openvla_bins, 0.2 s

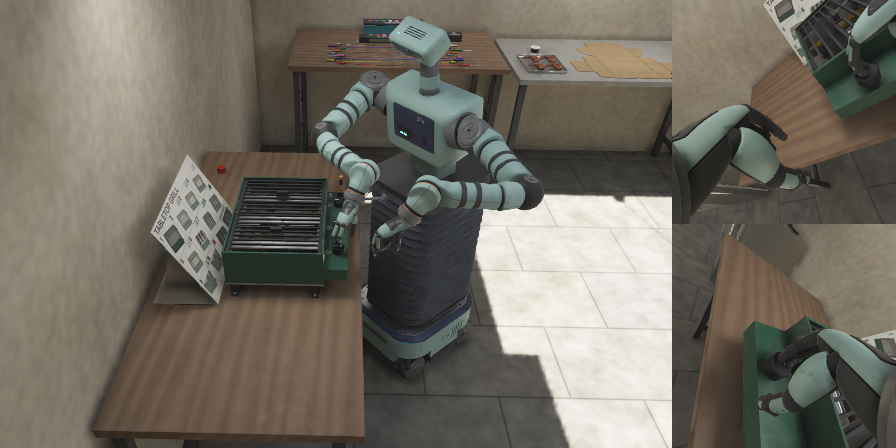R 30 43 1695, -1 81 58, -64 44 -63, 49, tips 13 9 105, 18 70 106, 3 70 106. L 136 74 1531, -1 80 59, 94 -20 28, 31, tips 13 -9 105, 12 -69 106, 5 -36 62. Base. Camera 1176, 1 -81 -59

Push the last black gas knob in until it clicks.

128 126 126 128 128 128 152 128 128 128 128 128 128 128 128 128 128 128 128 128 128 128 97 128 128 128 128 128 128 128 128 128 128 128 128
